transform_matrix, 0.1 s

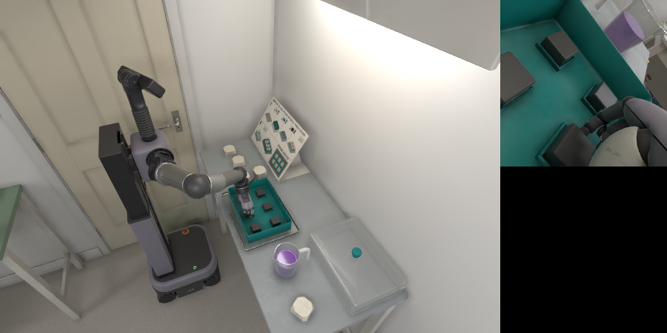R 394 -330 29, 1 11 -99, -3 -99 -11, 25, tips 13 14 104, 13 64 105, 6 38 53, -8 36 46. Base. Camera 132 -1125 1099, 24 69 -68, 93 -36 -3
matrix: 1.000 -0.026 0.007 0.394 -0.026 -0.994 0.106 -0.330 0.004 -0.106 -0.994 0.029; gripper: 0.025; thumb: 0.013 0.014 0.104; index: 0.013 0.064 0.105; middle: 0.006 0.038 0.053; ring: -0.008 0.036 0.046
base: 0.000 0.000 0.000

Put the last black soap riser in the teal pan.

matrix: 1.000 -0.017 0.005 0.396 -0.017 -0.995 0.095 -0.324 0.004 -0.095 -0.995 0.057; gripper: 0.033; thumb: 0.013 0.006 0.104; index: 0.013 0.074 0.105; middle: 0.006 0.037 0.056; ring: -0.008 0.035 0.049
